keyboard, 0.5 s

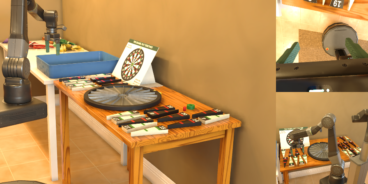R -531 461 2491, 0 100 0, 68 0 -73, 110. Base. Camera 700, 1 28 96, 100 -2 0

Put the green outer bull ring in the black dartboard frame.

> r1 s2 B 89 -110 -7.3
